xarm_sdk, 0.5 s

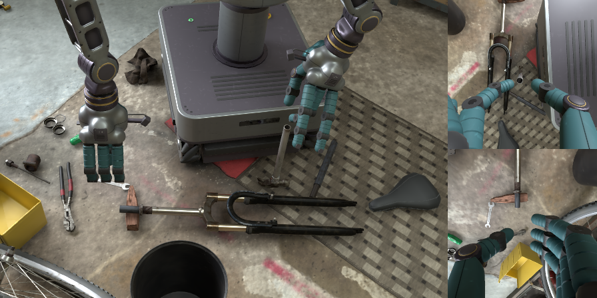R 466 -497 270, 12 -5 -99, 98 -13 13, 39, tips 0 -35 231, 37 32 235, 0 32 235, -37 32 234. L 413 59 386, -3 -34 -94, -100 8 0, 40, tips 0 35 232, 37 -164 206, 0 -32 235, -37 -164 206. Camera 1372 -420 1402, -62 18 -76, 20 98 7
right.set_servo_cartesian([465.6, -497.0, 270.0, 172.5, 1.7, 82.2])
right.set_gripper_position(165)
right.move_thumb(0.0, -35.2, 231.5)
right.move_index(36.8, 32.4, 234.5)
right.move_middle(0.0, 32.3, 234.6)
right.move_ring(-36.8, 32.3, 234.2)
left.set_servo_cartesian([413.1, 59.4, 385.5, 179.7, -20.1, -94.6])
left.set_gripper_position(167)
left.move_thumb(0.0, 35.5, 231.9)
left.move_index(36.8, -164.2, 206.3)
left.move_middle(0.0, -32.5, 234.6)
left.move_ring(-36.8, -164.0, 206.2)

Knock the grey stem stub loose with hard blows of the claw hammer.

right.set_servo_cartesian([465.9, -496.9, 269.8, 172.5, 1.7, 82.2])
right.set_gripper_position(169)
right.move_thumb(0.0, -35.7, 231.6)
right.move_index(36.9, 32.6, 234.7)
right.move_middle(0.0, 32.5, 234.8)
right.move_ring(-36.9, 32.8, 234.3)
left.set_servo_cartesian([412.7, 60.3, 356.6, 180.0, -19.8, -94.5])
left.set_gripper_position(168)
left.move_thumb(0.0, 34.5, 231.2)
left.move_index(36.9, -163.3, 206.8)
left.move_middle(0.0, -32.9, 234.7)
left.move_ring(-36.9, -164.1, 206.1)
